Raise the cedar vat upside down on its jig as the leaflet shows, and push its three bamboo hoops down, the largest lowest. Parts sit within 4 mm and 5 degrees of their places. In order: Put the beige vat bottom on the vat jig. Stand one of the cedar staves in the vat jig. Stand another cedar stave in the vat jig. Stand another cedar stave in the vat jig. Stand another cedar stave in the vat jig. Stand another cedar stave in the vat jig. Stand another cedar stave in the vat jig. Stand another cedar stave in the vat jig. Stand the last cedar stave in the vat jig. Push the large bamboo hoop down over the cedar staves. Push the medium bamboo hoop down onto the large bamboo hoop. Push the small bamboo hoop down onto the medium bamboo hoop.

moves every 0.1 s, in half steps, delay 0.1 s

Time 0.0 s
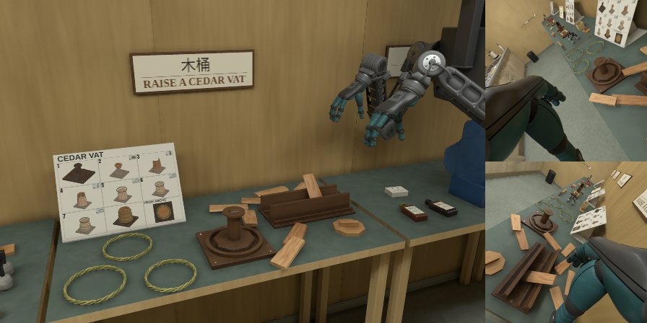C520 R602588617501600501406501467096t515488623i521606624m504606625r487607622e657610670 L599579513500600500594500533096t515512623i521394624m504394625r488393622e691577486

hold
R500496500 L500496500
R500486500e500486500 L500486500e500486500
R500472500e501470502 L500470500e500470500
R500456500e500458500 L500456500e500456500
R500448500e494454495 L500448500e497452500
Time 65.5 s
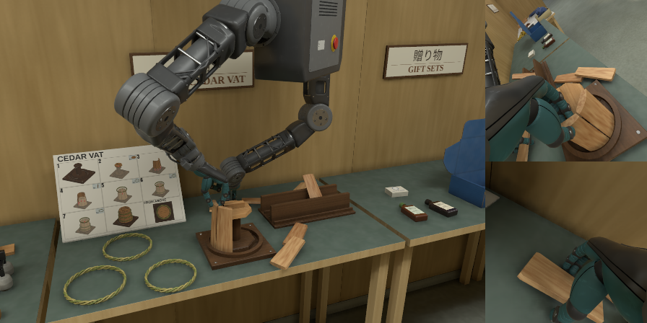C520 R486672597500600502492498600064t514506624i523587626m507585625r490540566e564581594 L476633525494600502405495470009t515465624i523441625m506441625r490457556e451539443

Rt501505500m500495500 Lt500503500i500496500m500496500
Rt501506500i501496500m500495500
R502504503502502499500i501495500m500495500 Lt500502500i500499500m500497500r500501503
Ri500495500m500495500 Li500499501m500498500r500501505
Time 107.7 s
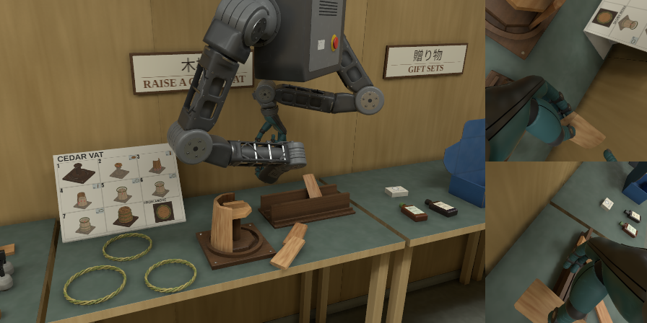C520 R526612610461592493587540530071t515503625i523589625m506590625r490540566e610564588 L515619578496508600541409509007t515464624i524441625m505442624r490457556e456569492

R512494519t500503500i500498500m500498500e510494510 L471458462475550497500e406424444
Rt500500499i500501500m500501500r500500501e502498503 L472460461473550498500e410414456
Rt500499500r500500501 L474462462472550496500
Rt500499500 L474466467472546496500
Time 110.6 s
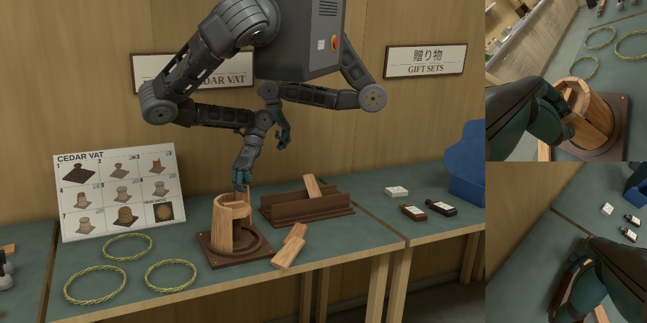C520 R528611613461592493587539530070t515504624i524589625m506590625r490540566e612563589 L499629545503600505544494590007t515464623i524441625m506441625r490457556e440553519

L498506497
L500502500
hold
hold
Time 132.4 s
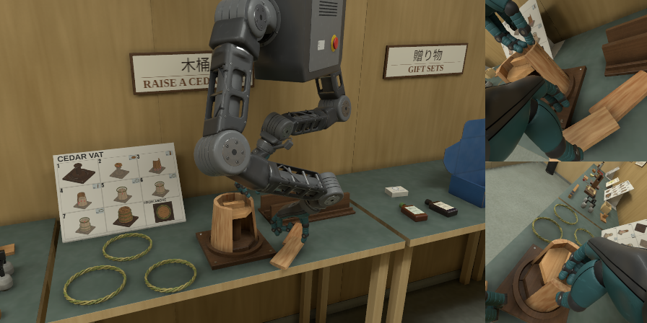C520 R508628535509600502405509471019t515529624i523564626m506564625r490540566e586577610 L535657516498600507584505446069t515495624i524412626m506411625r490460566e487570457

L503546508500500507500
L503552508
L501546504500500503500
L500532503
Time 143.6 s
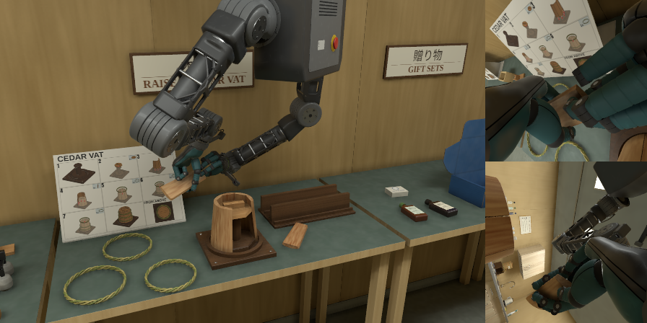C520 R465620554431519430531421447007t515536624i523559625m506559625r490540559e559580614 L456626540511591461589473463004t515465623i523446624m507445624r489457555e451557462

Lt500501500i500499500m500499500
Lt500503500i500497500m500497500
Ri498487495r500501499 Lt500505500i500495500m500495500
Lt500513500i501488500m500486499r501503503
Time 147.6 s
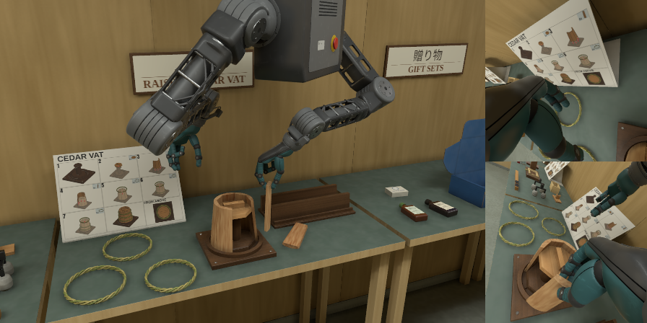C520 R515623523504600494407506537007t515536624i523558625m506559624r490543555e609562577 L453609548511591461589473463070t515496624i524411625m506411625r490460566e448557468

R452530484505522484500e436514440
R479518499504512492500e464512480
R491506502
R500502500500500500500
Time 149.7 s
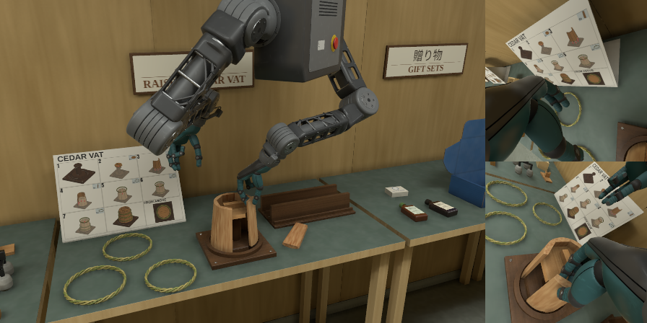C520 R507631523507600495410509543007t515536624i523558625m506559624r490543555e596567572 L453609548511591461589473463070t515496624i524411625m506411625r490460566e448557468

R500510500
R498510501499500498500
R498510501
R497510502499500498500
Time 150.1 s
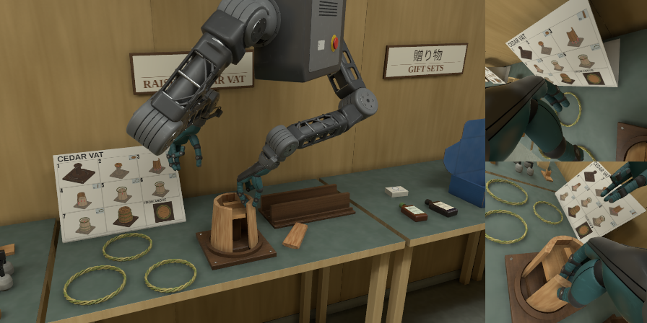C520 R506634523508600494410510543007t515536624i523558625m506559624r490543555e595567572 L453609548511591461589473463070t515496624i524411625m506411625r490460566e448557468

R497510502499500498500
hold
R498504501
hold
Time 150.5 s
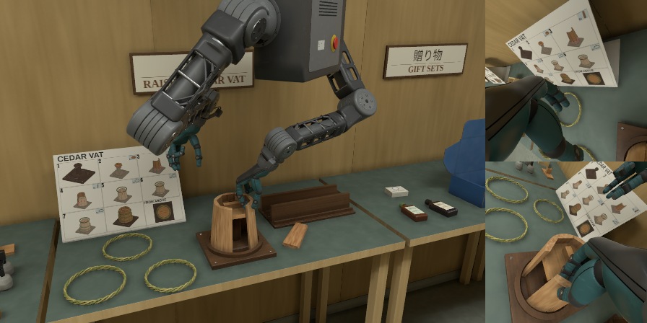C520 R506635524508599494410510543007t515536624i523558625m506559624r490543555e595568572 L453609548511591461589473463070t515496624i524411625m506411625r490460566e448557468

hold
hold
R502500499t502511496i499493497m500495498
Rt500499500i500499500m500499500
Rt500498500i500502500m500502500
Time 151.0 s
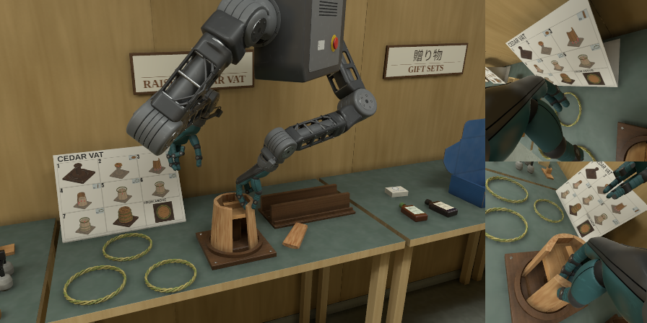C520 R506635524508599494410510543008t515535624i523559625m506559625r490543555e595568572 L453609548511591461589473463070t515496624i524411625m506411625r490460566e448557468

Rt500497500i500504500m500504500
Rt500495500i500507500m500507500r500499503
Rt500495500i500505500m500507500r500498506
Rm500506501r500497506
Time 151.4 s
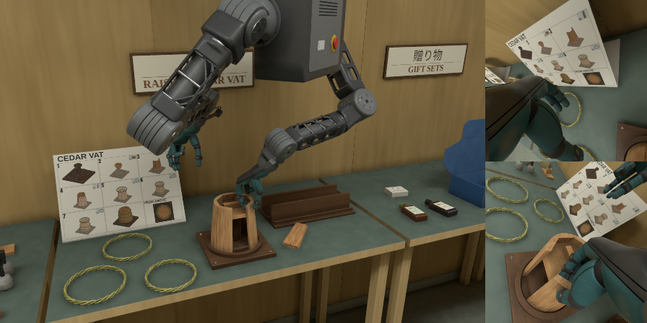C520 R506635523508599493410510543019t515530624i523565626m506563624r490542558e595568572 L453609548511591461589473463070t515496624i524411625m506411625r490460566e448557468

Rm500506502r500499506
R498498501m500506502r500500505
R500496503
R498490504m501506501
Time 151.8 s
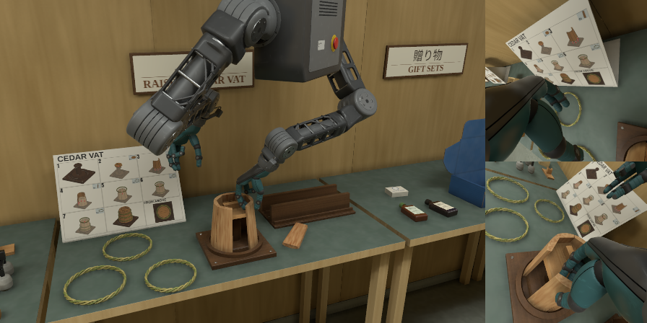C520 R507635523508599494410510543022t515528624i523566626m506566625r490540565e595568572 L453609548511591461589473463070t515496624i524411625m506411625r490460566e448557468

R498482504
R497476502t500498501i500501500m500505501
R497470500m500498500
R502470503t500487500i500513500m500508499
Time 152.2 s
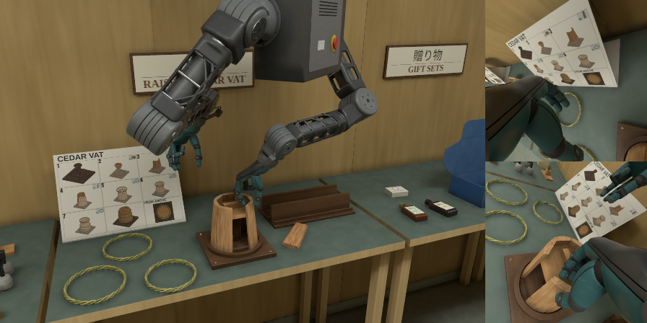C520 R506630524508599494410510543027t515527625i523566626m507572626r490541566e596567571 L453609548511591461589473463070t515496624i524411625m506411625r490460566e448557468

R516474508t500478500i500522500m500517499
R539480518i500519500
R563482530504498502500
R582492538
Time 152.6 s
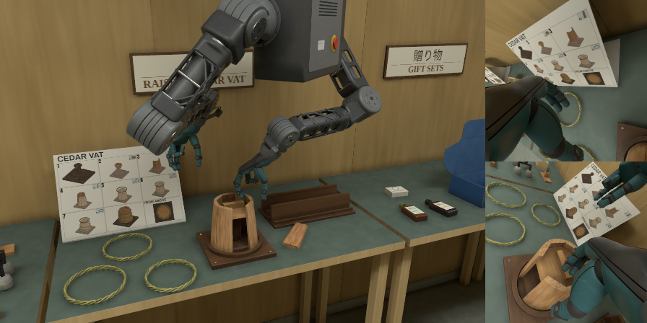C520 R513625527508600494410510542067t515506625i524588626m507588625r490541566e603565575 L453609548511591461589473463070t515496624i524411625m506411625r490460566e448557468

R596510542502498503500
R597532544502498503500
R594552544504496505500e545484579
R581572539e527492570
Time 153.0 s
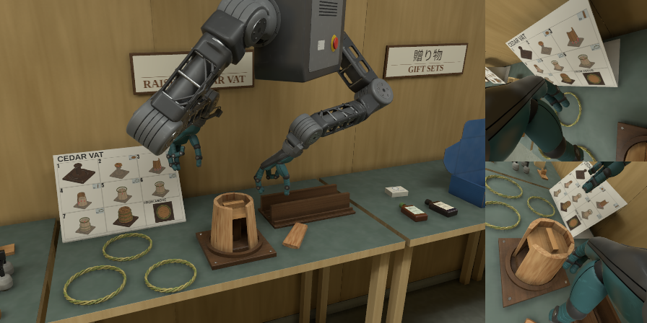C520 R532630536505600496409507541068t515505625i524588626m507588625r490541566e615560590 L454609548511591461589473463070t515496624i524411625m506411625r490460566e448557468

R570586532502498503500
R557594524502498503500
R543596520502498503500
R528582514502498503500
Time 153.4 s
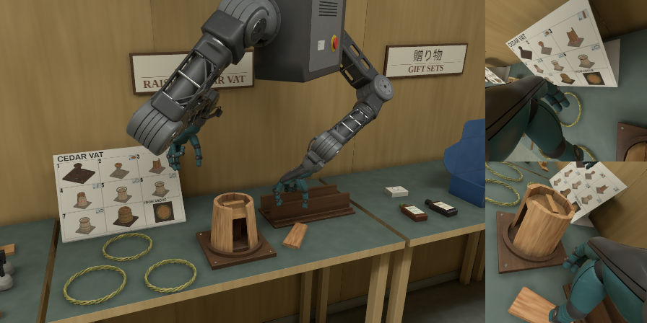C520 R544648542503600498408504539068t515505625i524588626m507588625r490541566e616561598 L453609548511591461589473463070t515496624i524411625m506411625r490460566e448557468

R515560506
R508534501
R503514500
hold
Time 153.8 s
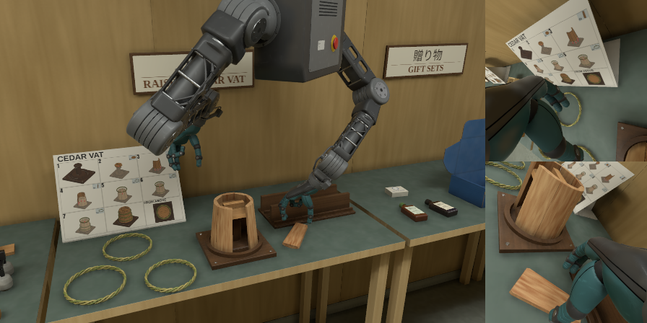C520 R546657543502600499408502539068t515505625i524588626m507588625r490541566e614563598 L453609548511591461589473463070t515496624i524411625m506411625r490460566e448557468

hold
R498514501
R500532503502498499500
R498548504
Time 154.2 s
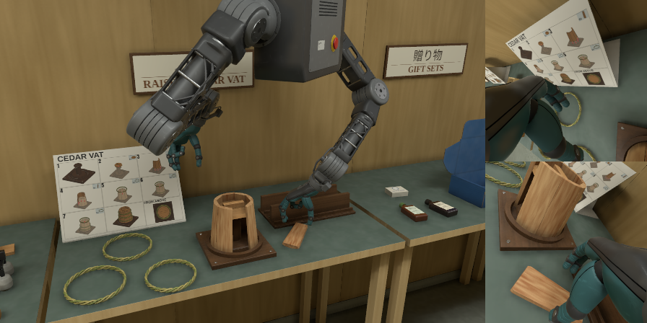C520 R546660543502600499408503539068t515505625i524588626m507588625r490541566e613564597 L453609548511591461589473463070t515496624i524411625m506411625r490460566e448557468

R500554503
R501548502
R501536502
R500518500
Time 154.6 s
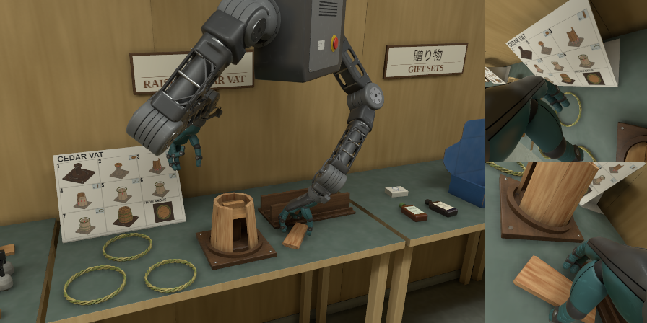C520 R546669543503600500408503538068t515505625i524588626m507588625r490541566e608567595 L453609548511591461589473463070t515496624i524411625m506411625r490460566e448557468

hold
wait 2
R500502500
R500506500
R500508500
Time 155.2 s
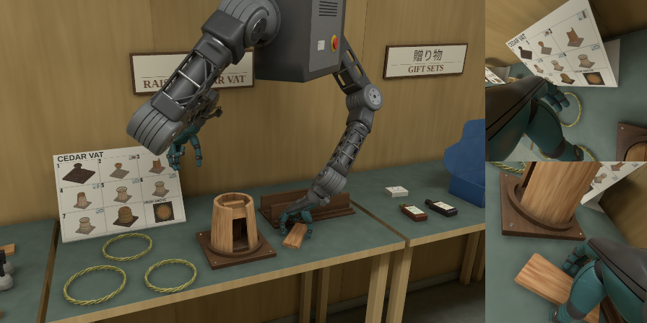C520 R546670543503600499408503538068t515505625i524588626m507588625r490541566e607567595 L453609548511591461589473463070t515496624i524411625m506411625r490460566e448557468

R500510500
R500510500
R500510500
R500500500
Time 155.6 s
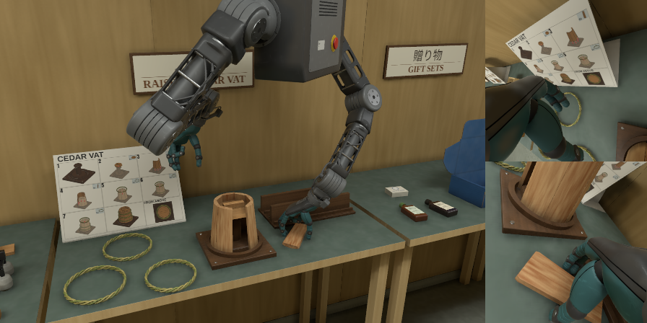C520 R546671543502600500408502538068t515505625i523588626m506588625r490541566e607567595 L453609548511591461589473463070t515496624i524411625m506411625r490460566e448557468

Ri501501500m500501501
hold
hold
hold
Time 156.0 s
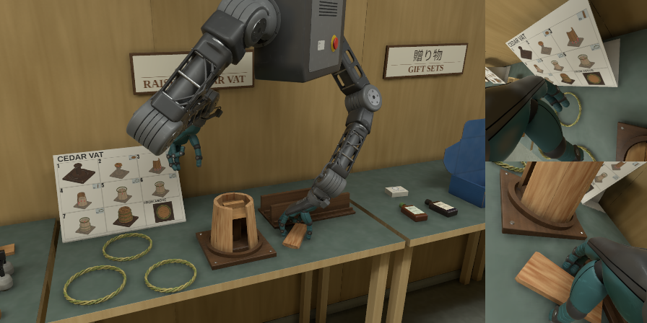C520 R546671543503600500408502538069t515505625i524589626m506589625r490541566e607567595 L453609548511591461589473463070t515496624i524411625m506411625r490460566e448558468

hold
R500502500497500500500
R500504500t500504500i500496500m500495500
hold
Ri500496500m500495500
R504504499t500503500i500496500m500495500
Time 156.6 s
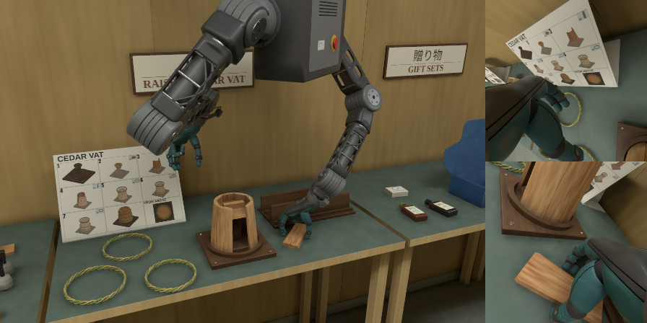C520 R546671543502600499408502538062t515508625i524584626m506586625r490541566e607567595 L453609548511591461589473463070t515496624i524411625m506411625r490460566e448557468

Rt500503500i500495500m500495500
Rt500503500i500495500m500495500
Rt500504500i500495500m500495500
Ri500495500m500495500
Rt500504500i500495500m500495500
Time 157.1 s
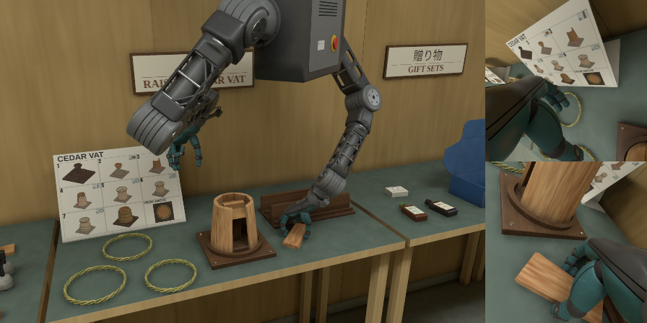C520 R546671543502600499408502538052t515513625i524580626m506580625r490541566e607567595 L453609548511591461589473463070t515496624i524411625m506411625r490460566e448557468

Rt500504500i499494500m500495500
Rt500504500m500495500
Rt500499500i499498500m500501500
Rt501504499i500498499m500499499
Rt501509499i500496499m500497499r500500498
R503504500t501512498i499494499m500494499r500500497
Ri499493500
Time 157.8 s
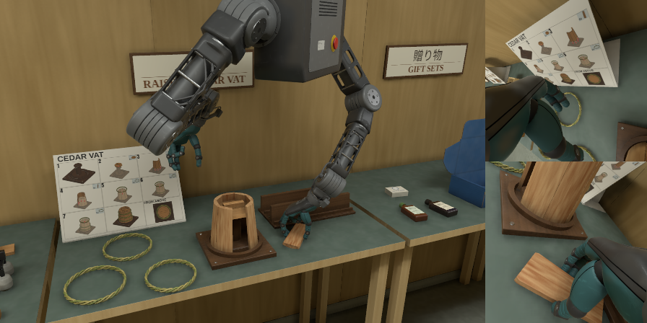C520 R546671543502600498408502538048t515515624i524579625m506578625r490541564e607567595 L453609548511591461589473463070t515496624i524411625m506411625r490460566e448557468

Ri499492499m500493499r500500497
Rr500500497
Rt500511499
Ri500494500m500494499r500501497
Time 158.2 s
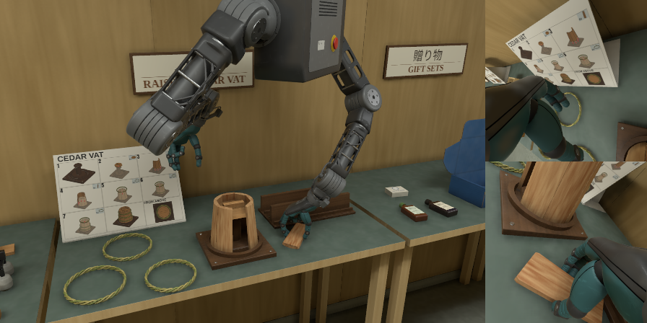C520 R546671543502600499408502538047t515515624i524578625m506577625r490541561e607567595 L453609548511591461589473463070t515496624i524411625m506411625r490460566e448557468

hold
R503500500
R503494500r500501498
R503486500
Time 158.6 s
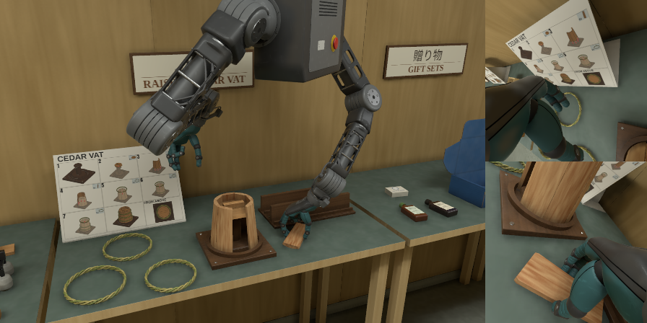C520 R546671543502600498408503538047t515515624i524578626m506577625r490542558e607567595 L453609548511591461589473463070t515496624i524411625m506411625r490460566e448558468

R500478500
R500472500
R498472501503496500500
R500474500508492501500
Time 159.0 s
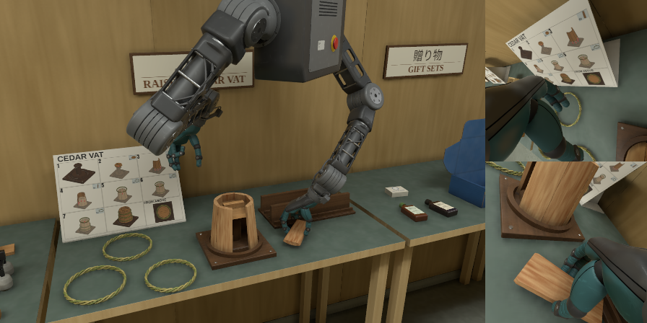C520 R546666543503600499407503538047t515515624i524578626m506577625r490542557e610565596 L453609548511591461589473463070t515496624i524411625m506411625r490460566e448557468

R496474501517482502500
R492464499526472505500
R490456503535464506500
R488450504538460506500
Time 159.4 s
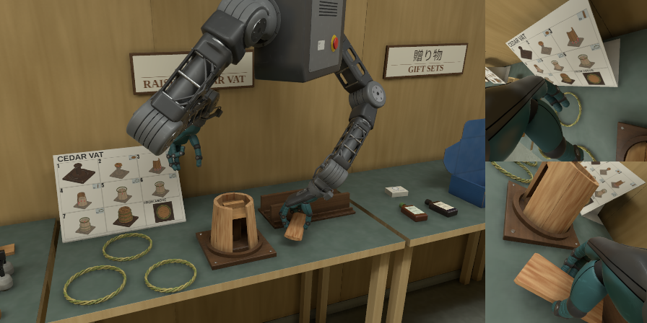C520 R545659544499599515402496520047t515515624i524578626m506577625r490542557e611565597 L453609548511591461589473463070t515496624i524411625m506411625r490460566e448557468

R483450508539458508500
R479450509539458508500
R479454511542458508500 L503500500501504502500t500488500i500512500m500512500
R477456513540458507500 L506500501504510502500
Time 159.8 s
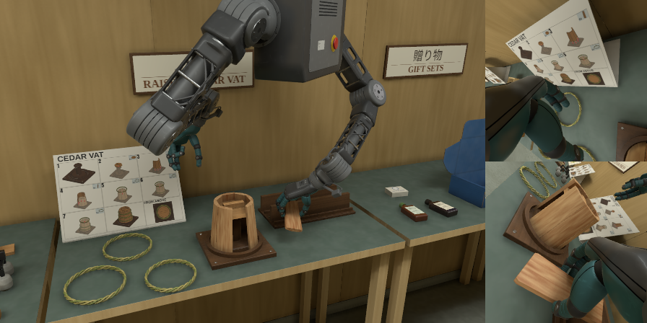C520 R541650546488592536401490493047t515515624i524578626m506577625r490542557e612564600 L453609548511591461589473462069t515495624i524411625m506411625r490460566e448557468

R475460517540456507500 L514500502505524504500t500489500i500511500m500512500
R472462519540456507500 L521502504509536505500t500490500i500512500m500512500
R469466522542458508500 L526502505513548507500t500491500i500505500m500507500
R469468522540458507500 L530502502515554509500t500492500i500506500m500505500
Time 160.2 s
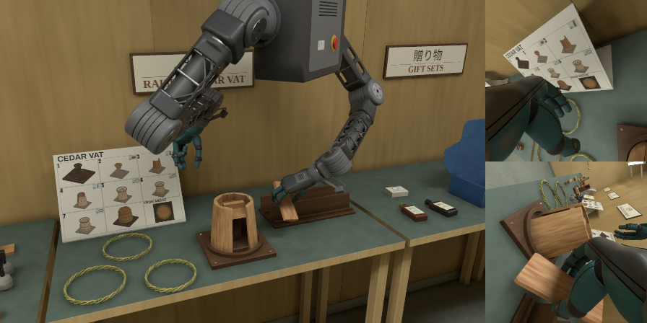C520 R534640551467576556410493457047t515515624i524578626m506577625r490542557e612564606 L457609549499594466578479441034t515479625i524429626m506430625r490460566e448555464

R466470521539458508500 L531502504515556509500t500496500i500504500m500503500
R465474527539458508500 L532504506515556509500t500499500i500502500m500502500
R464478528540458507500 L531504504515556509500t500494498i499504499m500504499r500500499
R462480529540456507500 L531502501515556509500t500499500i500501500m500501500r501500500e494458459
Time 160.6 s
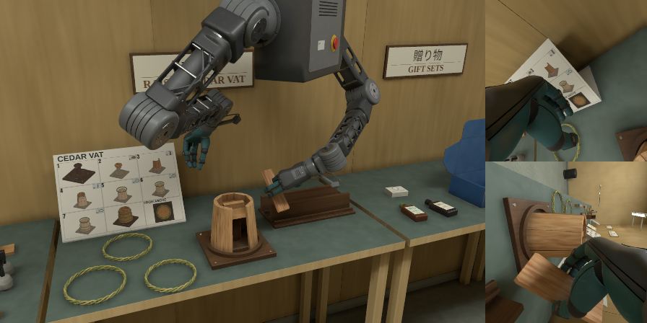C520 R526634556446558561427504432047t515515624i524578626m506577625r490542557e610565614 L462610550481596479550491414026t515474624i524433625m506433625r490460566e447549456

R459482529540456507500 L530502502516556508500e492456460
R459484532540458509500 L527502502517556509500r500500501e496456462
R459488532539458508500 L527504502517556509500m500499500
R460490533540458507500 L527504502516556508500
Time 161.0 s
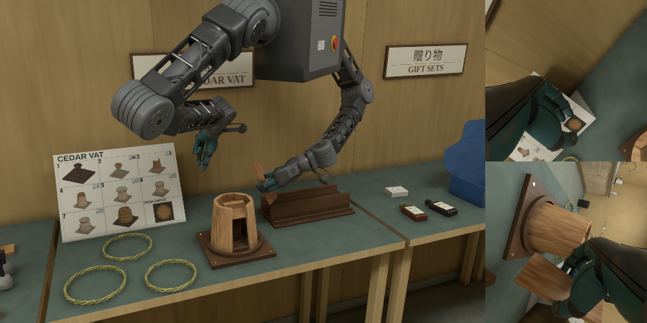C520 R517630562425538555450522416047t515515624i524578626m506577625r490542557e608564623 L468610551470595499513503401026t515474625i524433626m506433625r490460566e446540448

R457494536540458507500 L527504502515556509500
R456496534539456508500e473496554 L527504502515556509500
R454500535540456507500e470494553 L527504502516556508500
R455504537540458507500e471494550 L522504503516556508500
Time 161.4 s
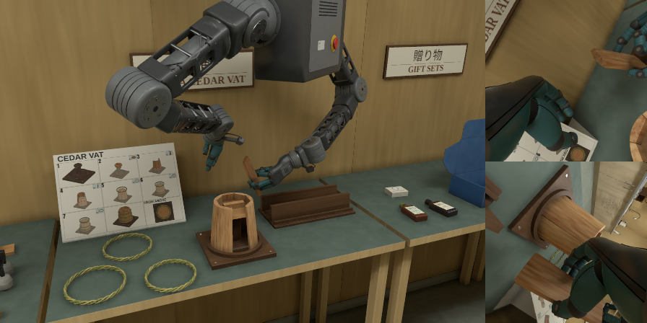C520 R508629569410521537475545414047t515515624i524578626m506577625r490542557e603563634 L473611553468592521474513404026t515474625i524433626m506432625r490460566e446534444

R457508536539460508500 L524504502515556509500
R460516533538460506500 L524506504515556509500
R468516527532466506500 L524504504515556509500
R478516517522476503500 L522506503515556509500
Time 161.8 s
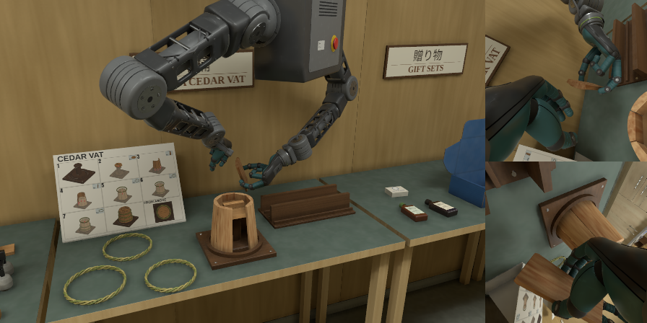C520 R499631574402509515494565424047t515515624i524578626m506577625r490542557e597562642 L478612554474587542438519424026t515474625i524433626m506432625r490460566e443529444

R487510510512486503500 L524504504516556508500
R494504505506494501500 L524506504516556508500
L522506503515556509500
R502500499 L522506503513556510500
